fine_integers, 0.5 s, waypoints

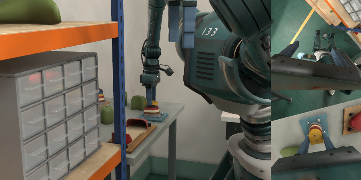R 162 -572 74, 1 0 -100, 45 89 1, 45. L 226 201 399, 0 -1 -100, 0 -100 1, 110. Base. Camera 394 908 460, -11 -97 -22, -99 11 -1
16226,-57172,7386,7179,30455,40,4504,22558,20143,39937,31324,5,-31,11000,0,0,0

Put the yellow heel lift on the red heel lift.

16281,-57203,5975,7178,30452,43,3261,22566,20120,39941,31327,6,-32,11000,1,-2,0
